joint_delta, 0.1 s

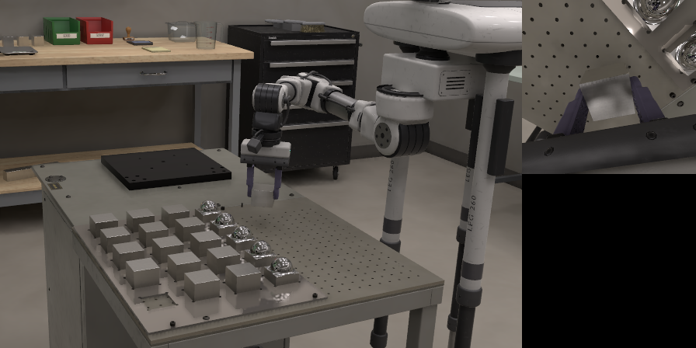R joints 88 95 -77 137 -78 95 -7, 544 -106 77, 2 -1 -100, 84 -54 2, 51. Torso joints 541. Base. Camera 1306 1357 619, -44 -85 -29, -89 45 4

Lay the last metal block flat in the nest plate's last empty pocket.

R397526502443509500509490 B500500500
